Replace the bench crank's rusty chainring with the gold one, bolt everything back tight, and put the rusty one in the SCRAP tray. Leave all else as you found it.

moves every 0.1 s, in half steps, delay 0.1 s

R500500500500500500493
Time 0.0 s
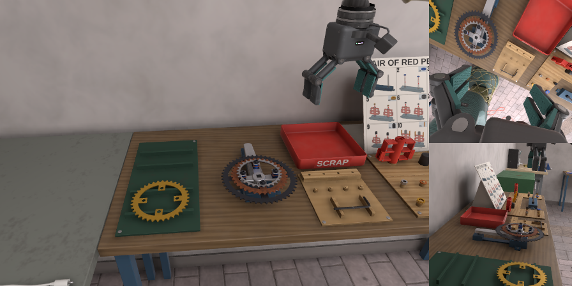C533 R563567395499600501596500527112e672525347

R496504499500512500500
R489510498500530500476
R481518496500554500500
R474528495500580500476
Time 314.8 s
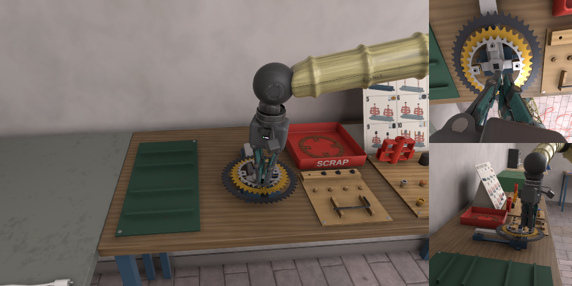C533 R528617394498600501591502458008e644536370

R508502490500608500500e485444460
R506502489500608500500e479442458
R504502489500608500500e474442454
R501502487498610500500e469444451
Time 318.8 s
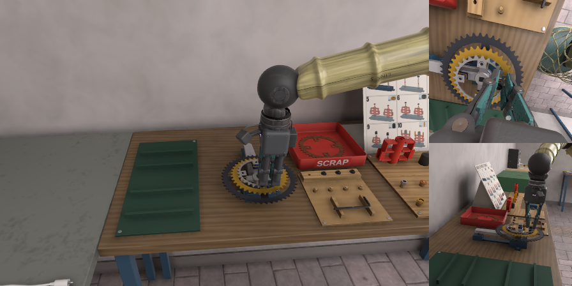C533 R530617391499600502509502400015e645530366

R494502511500392498500
R490500508500392498500
R488500509500392500500
R489500506502392500500
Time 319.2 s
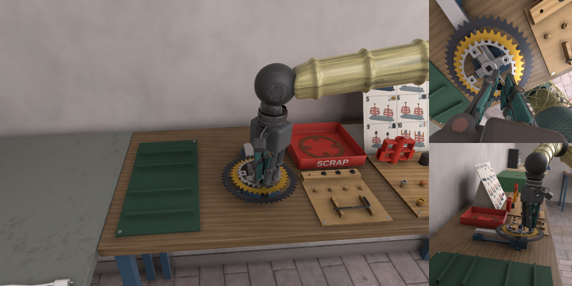C533 R528617393499600501579502439015e647541373

R488502502502390500500
R486500501500390500500
R485500499500392498500
R487500497502392498500
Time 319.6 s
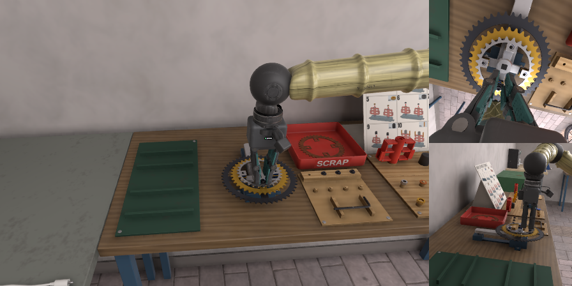C533 R526617394498600501599501517015e646551379

R486500491502392500500
R490500490500402500500
R495502495500442500500
R498502498500482500485
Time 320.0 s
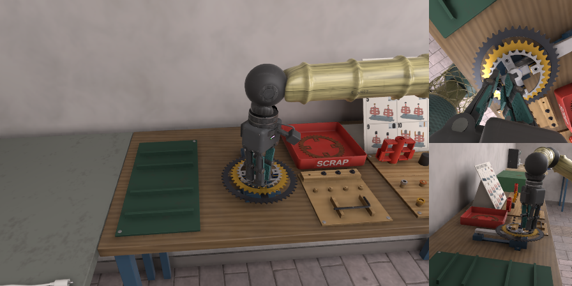C533 R524617393499600501562500579015e644558383

R500500498500502500500
R502502500500516500500
R505502505500556500500
R508502507500592500500
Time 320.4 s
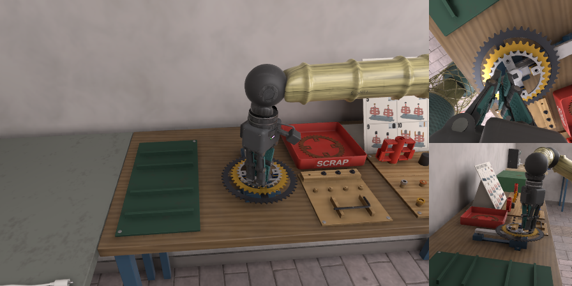C533 R524617393499600501567500574008e644558383

R511502506500608500500
R513502503498610500500
R513502501498610500500
R512502498500608500500
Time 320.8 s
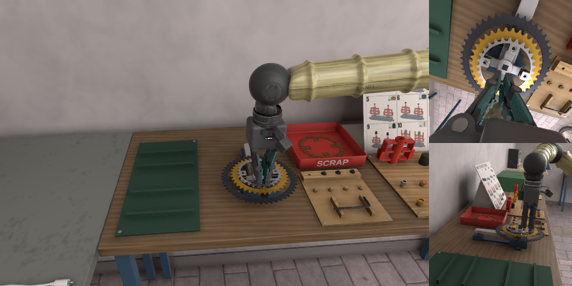C533 R526617394499600501600501503008e646551379

R511502496500606500500
R511502494500604500500
R508502490500606500500
R506502489500604500500
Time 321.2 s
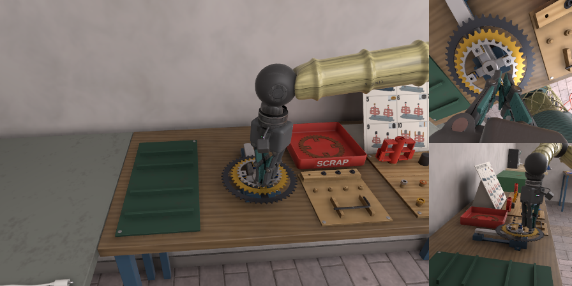C533 R529617393499600501571502430008e647542374

R504502489498604500500
R501504487498608500500
R499502486500610500500
R495502487500608500500
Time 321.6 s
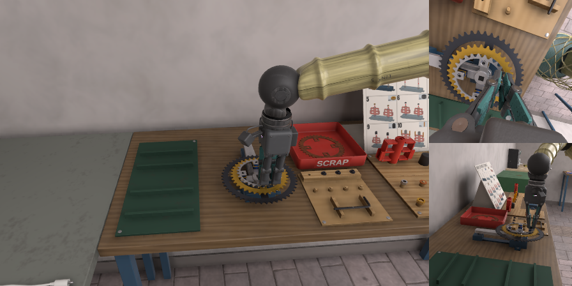C533 R530617390498600501499501400008e646532367

R493502487498610500500e467440458
R490502490498612500500
R488502490500614500500
R486502493500614500500
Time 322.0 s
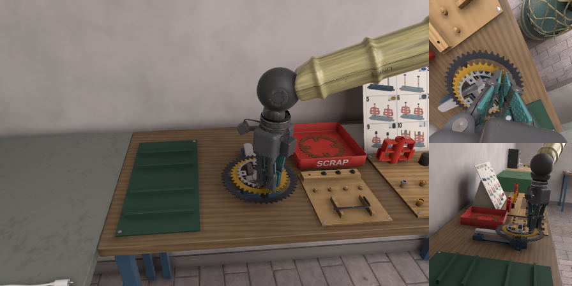C533 R529617388499600501425500434008e639520358

R485502495500614500500
R484502499500614500500e434442440
R484502501500614500500e429446437
R485502505500614500500e425450436
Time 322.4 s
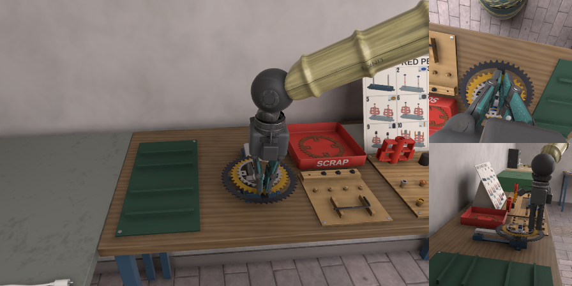C533 R526617387499600501401499514008e627507346

R487502507500614500500e421454435
R488502511500614500500e416458434
R492502510500600500500
R495502505502558500500
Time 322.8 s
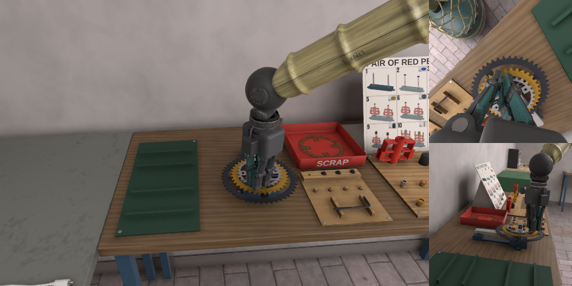C533 R523618388498600500446499584008e610497333

hold
hold
R500500498500494500510e512504510
R500498498500482500507e533512528
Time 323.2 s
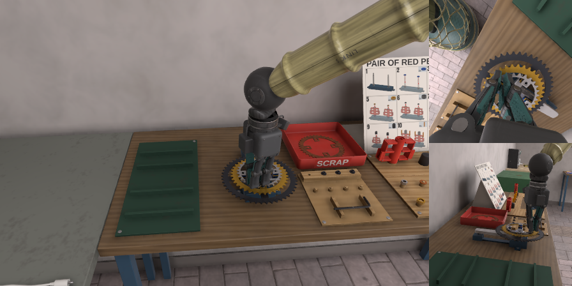C533 R523618389499600501460498592008e604495328

R503498495500456500500e555524546
R507500492500434500500
R509500492500420500500
R509498492500404500500
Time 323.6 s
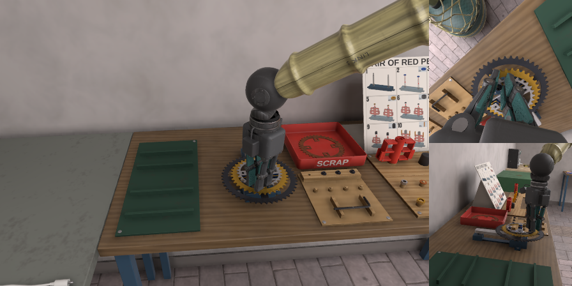C533 R524617388499600501429498571015e614499336

R511500496500392500500
R514502499500388500500
R514502499502386498500
R513500501502386498500e554556552
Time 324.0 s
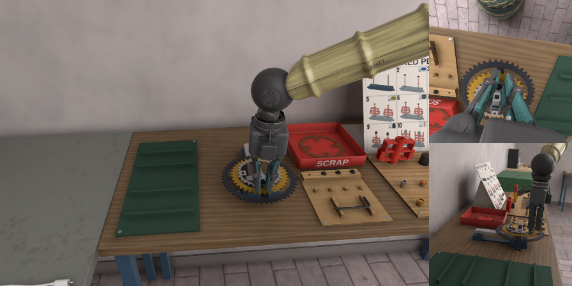C533 R526617387499600501400499497015e629510349

R513500503500386500500e549556549
R512502508500388500500
R508502510500390500500
R504500511500392498500
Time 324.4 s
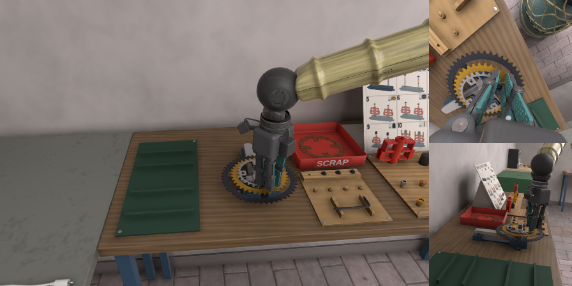C533 R529617388498600502436500423015e640522360

R503500514500392498500
R501500514500394500500
R499502513500396500500
R496502511502396500500
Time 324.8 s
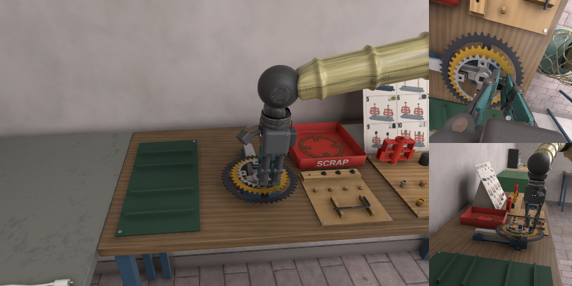C533 R530617391498600501512501401015e646534369

R494500509502396498500
R491500508500396498500
R490500508500396500500
R487502507500396500500
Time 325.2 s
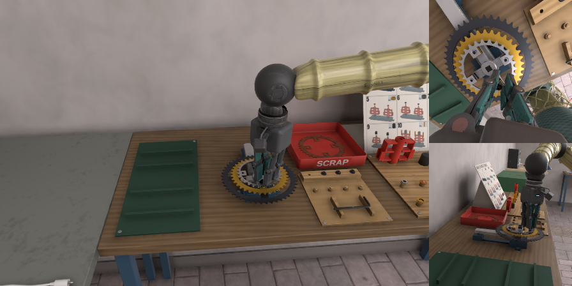C533 R529617393499600501579502439015e647544375

R486500503502394500500
R485500499502392500500
R487500499502392498500
R487500497500392498500
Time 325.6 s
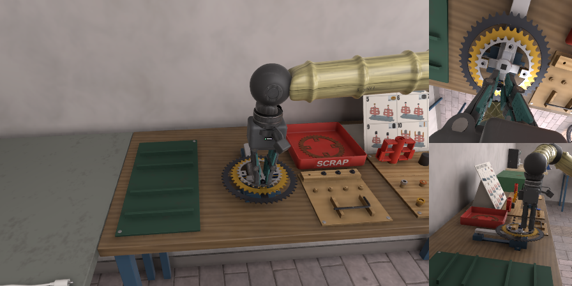C533 R526617394498600502599501514015e646553380

R486500493500392498500
R490500490500400500500
R494502493500436500500
R498502498500478500485
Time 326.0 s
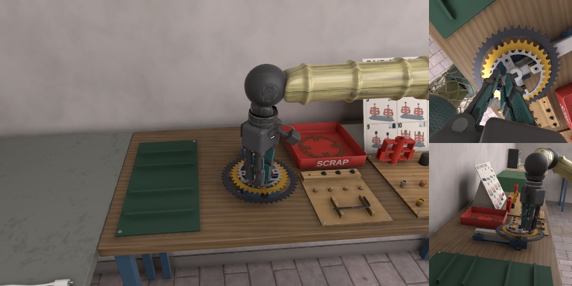C533 R523617393499600501562500578015e644559384

R498502500500500500500
R500500500500514500500
R505502503500552500500
R508502507500590500500
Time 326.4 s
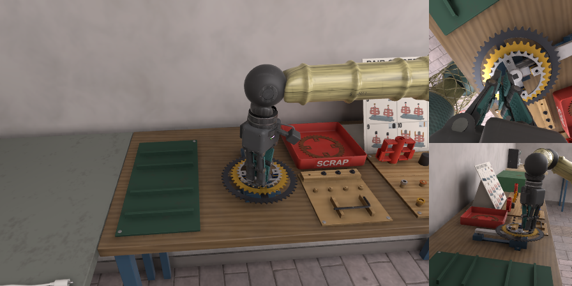C533 R524617393499600501566500575008e644560384

R511502506500608502500
R513502503500610502500
R513502501500608500500
R512502498500606498500
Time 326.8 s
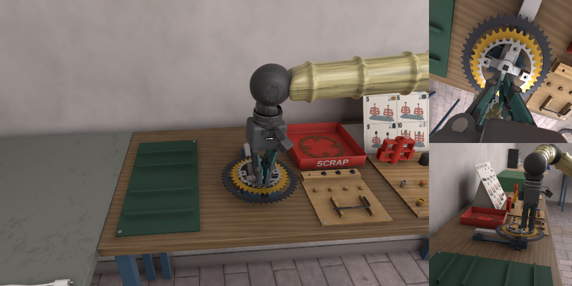C533 R526617394498600502600502506008e646553380

R511502496498606500500
R509502494498604500500
R509502492500604500500
R506502491500604500500e499464476
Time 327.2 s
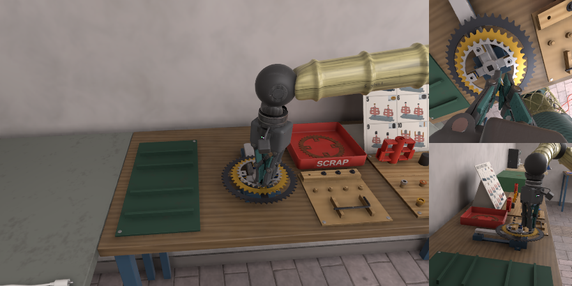C533 R529617393498600501574502433008e647545375

R504502489500604500500
R501502487498604500500
R499504488498604500500
R497502486500606500500
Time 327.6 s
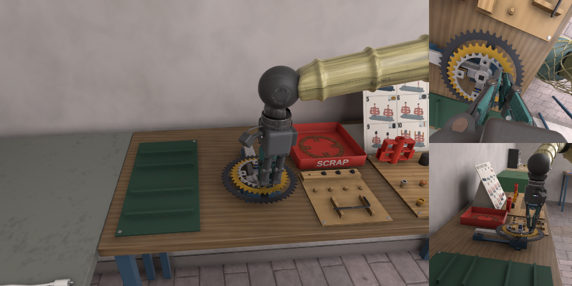C533 R530618391499600501504501400008e647536370

R493502487500608500500
R492502490498610500500
R490502490498610500500
R486502493500612500500
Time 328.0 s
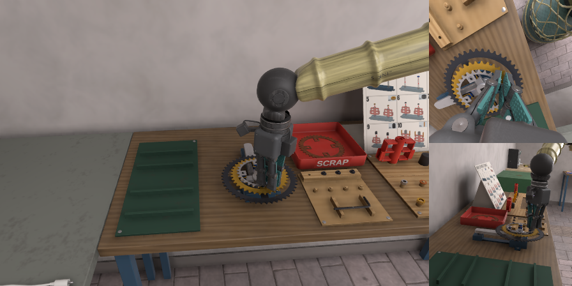C533 R529618388499600501430500428008e642525362

R485502495500614500500
R485502497500614500500
R484502499500614502500e439440443
R484502503500614502500e432442439
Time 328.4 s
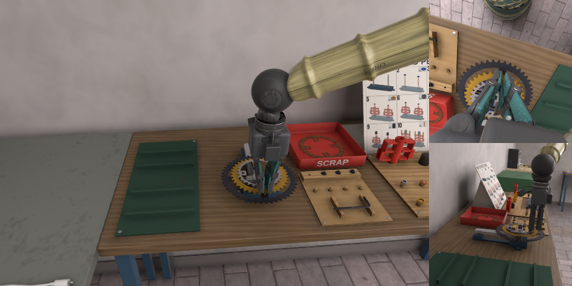C533 R526618387499600501400499506008e632512352

R485502505500614500500
R488502509500614500500
R490502510500612500500
R493502508500576500500
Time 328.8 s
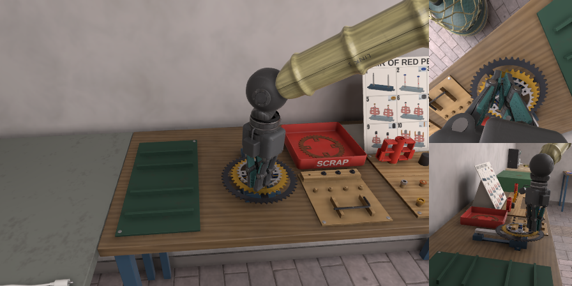C533 R523618388498600501439498580008e617501339

R497502503502530500500
hold
hold
R500500498500492500510
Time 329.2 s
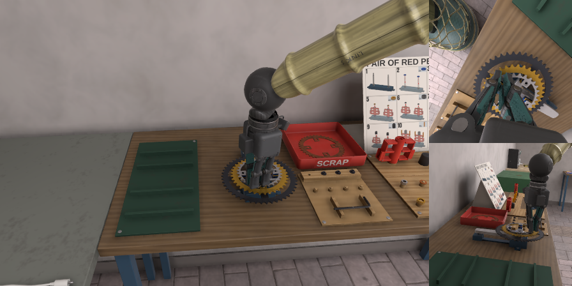C533 R523618389499600502460498592008e610498333

R502498498500482500507e528514525
R503498495500456500500e553530548
R507500494500432500500
R509500492500416500500
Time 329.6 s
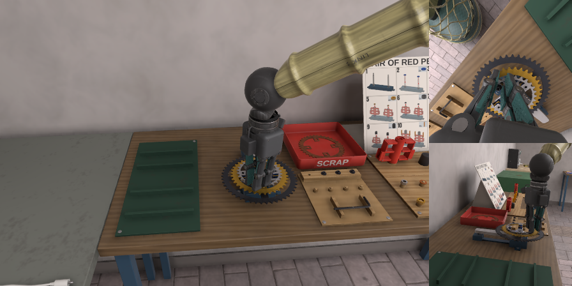C533 R523617388499600501440498580015e616501338

R509498492500402500500
R511500494500390498500
R514502497502386498500
R514502499502390500500
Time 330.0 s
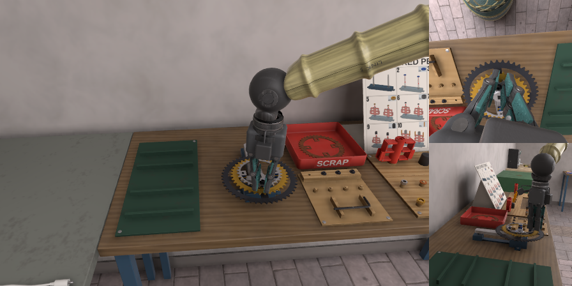C533 R526617387499600501401499516015e629510350

R513500501500400500500
R511500506500408500500e531536530
R508500509500406498500e523532524
R506500507500398498500e527544531
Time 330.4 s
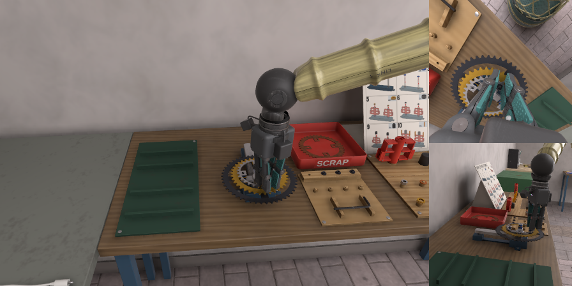C533 R529617388499600502417500445015e639521359

R508500510500394500500
R507502513500392500500
R502500512500392498500
R499500513500394498500
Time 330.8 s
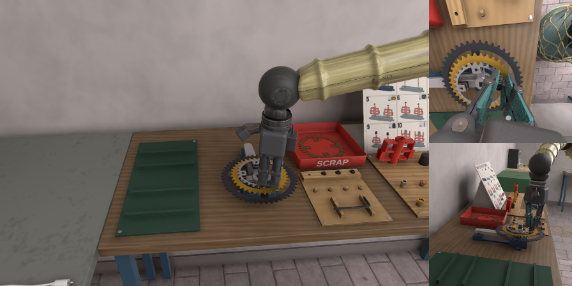C533 R530617390499600501482501402015e645532367

R497502513500396500500
R494502511502396500500
R492500510502396500500
R490500508500396500500
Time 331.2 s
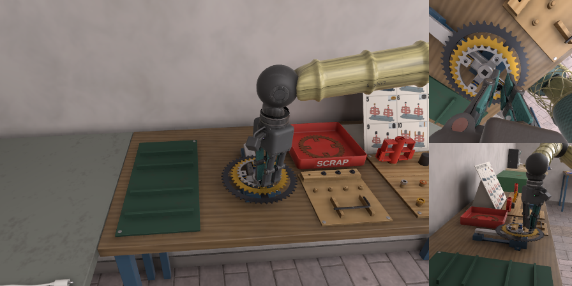C533 R529617393499600502558502418015e648542374

R489500506500398498500
R489502504502398498500
R486500501502396500500
R485500499500394500500
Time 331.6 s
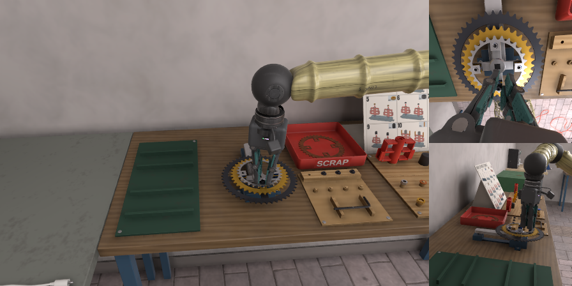C533 R527617394499600502598501482015e647551379

R487500497500392500500
R487500495502392498500
R488500492502392498500
R490500492500412500500
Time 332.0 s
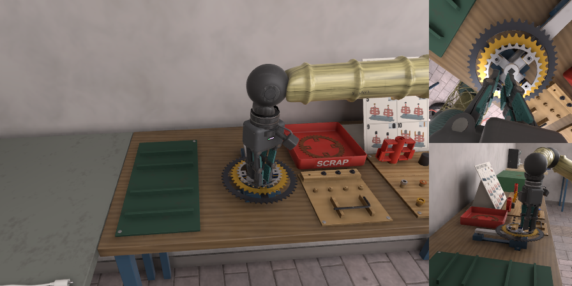C533 R524617393499600502580500560015e645558383

R497502497500456500500
R500502500500490500485
R500502498500504500500
R502502502500528500500
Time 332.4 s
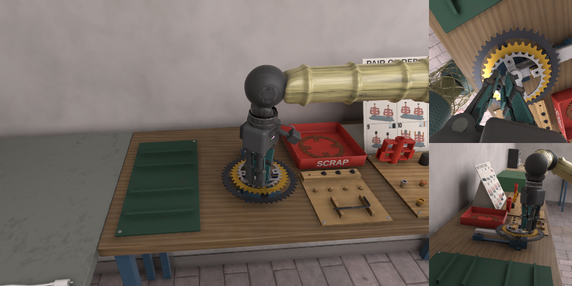C533 R523618393499600501560500580010e644561385

R507502505500568500500
R509502506500598500500
R511502506498610500500
R513502503498610500500
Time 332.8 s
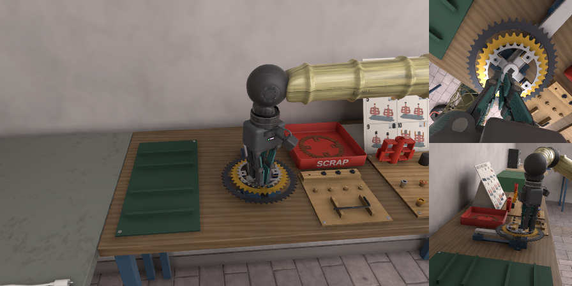C533 R525618394499600501592501538008e645557383

R512502499500608500500e511470483
R512502498500606500500
R511502496500604500500
R509502494500604500500
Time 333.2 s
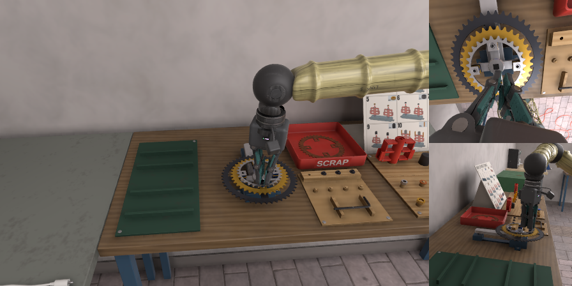C533 R528618394498600501591502459008e647550379

R508502490500604500500
R506502491500604500500
R504502489498604500500
R501502487498604500500
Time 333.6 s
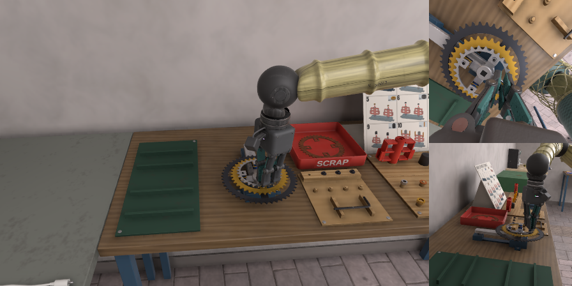C533 R530618392499600502535502406008e648541373

R498502488498604500500
R495502487500606500500
R493502487500610500500
R490502490498610500500
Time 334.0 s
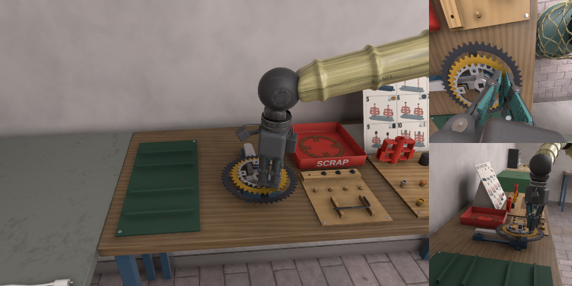C533 R530618389499600502457501410008e645531367

R488502492498610500500
R487502495500612500500
R485502497500614500500
R485502499500614500500
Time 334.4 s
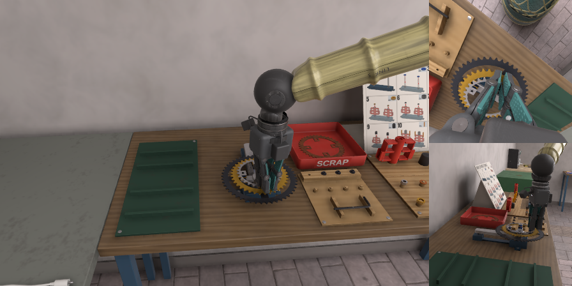C533 R527618387499600501404499472008e637519358

R484502501500614500500
R485502505500616500500
R487502507500614500500
R488502511500614500500e425450434
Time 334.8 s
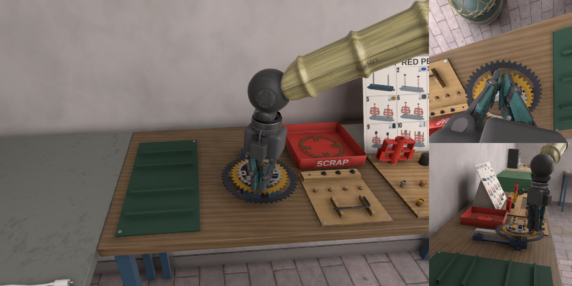C533 R524618387499600501416499555008e625507347

R492502510502600500500e427456438
R495502507502556500500
R498502502502518500500
hold
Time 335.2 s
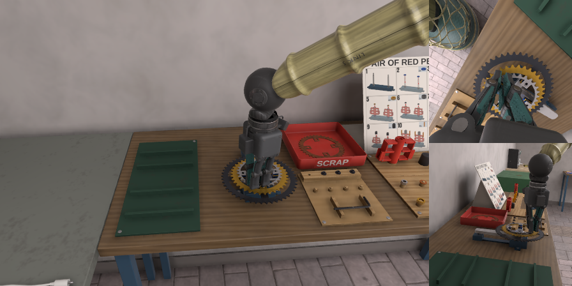C533 R523618389499600501460498592008e613499336

hold
R500500498500492500510e510506510
R502498498500482500507e528518527
R503498495500456500500e551532546
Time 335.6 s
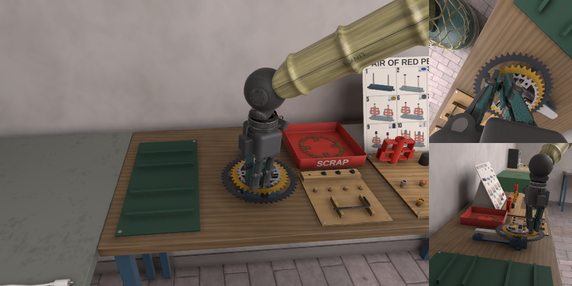C533 R523618389499600501457498590018e613499336

R505498493500430500500
R507500492500416500500
R509500492500402500500
R513500493502392500500
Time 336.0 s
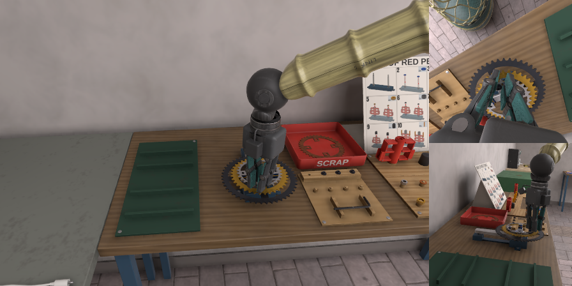C533 R524618387499600501417498556015e624507346

R516502497502388500500
R514500499500390498500
R511500504500400498500e536544535
R509502504500408500500e527532523
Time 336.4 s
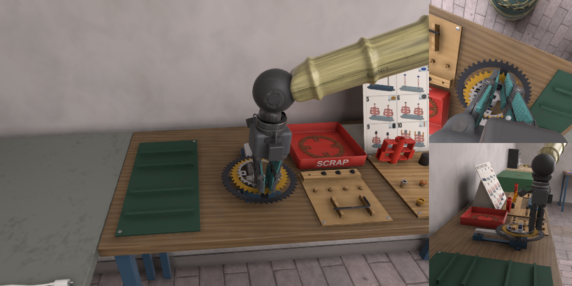C533 R527618387499600501403499476015e637519358

R507500505500406500500
R510500508500398500500
R509502512500394498500
R505502513502392498500
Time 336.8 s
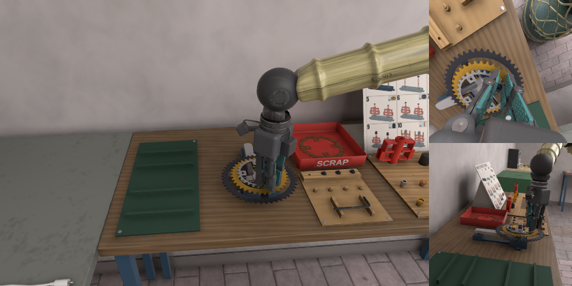C533 R530618389498600501445500417015e643528364

R501500512500392500500
R499500513500394500500
R499502513500396500500
R494500509502398498500
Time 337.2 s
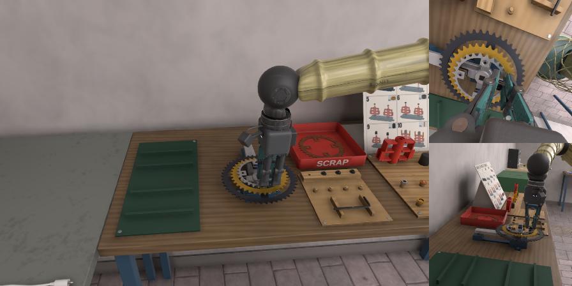C533 R530618392498600501522502402015e648539372

R492500510502396500500
R490500508500396500500
R490500508500396498500
R487500505502396498500
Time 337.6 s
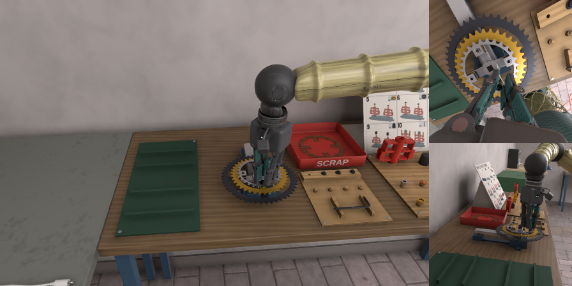C533 R528618394498600501584502446015e648548377

R486500501502396500500
R487500499500396500500
R487502499500394498500
R487500495502392500500
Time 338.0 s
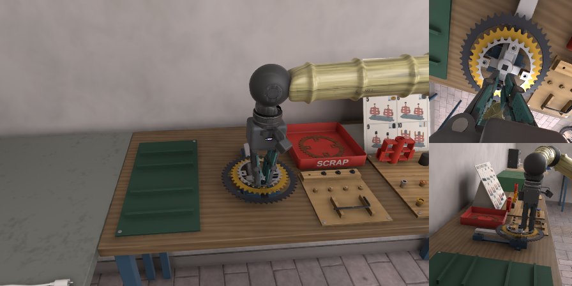C533 R526618394499600501598501522015e646556382

R488500490502390500500
R492500491500410500500
R495502497500454498500
R498502498500490500485
